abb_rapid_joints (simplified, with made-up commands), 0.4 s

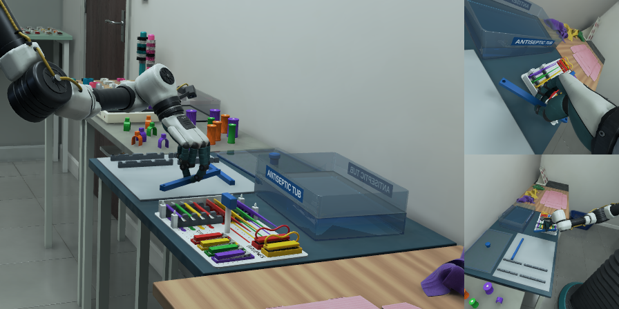R joints -4 37 91 1 -92 99, 325 -556 66, 0 0 -100, -13 -99 0, 10, tips 15 34 124, 24 59 126, 6 60 125, -9 40 59, -21 40 53. Torso joints 448. Base. Camera -1105 -1444 542, 85 47 -24, 50 -87 6
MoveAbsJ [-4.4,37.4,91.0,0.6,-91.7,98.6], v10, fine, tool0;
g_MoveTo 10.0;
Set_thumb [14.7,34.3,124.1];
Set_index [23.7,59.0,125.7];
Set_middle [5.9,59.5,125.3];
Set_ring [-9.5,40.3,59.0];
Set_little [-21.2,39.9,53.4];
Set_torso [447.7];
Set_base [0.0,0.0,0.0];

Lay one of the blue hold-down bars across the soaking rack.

MoveAbsJ [-1.6,42.5,82.2,9.0,-98.4,114.2], v200, fine, tool0;
g_MoveTo 0.0;
Set_thumb [15.7,43.1,122.1];
Set_index [23.0,54.7,124.2];
Set_middle [5.7,55.6,123.7];
Set_ring [-10.0,41.6,56.9];
Set_little [-21.2,41.1,51.8];
Set_base [0.0,0.3,0.0];
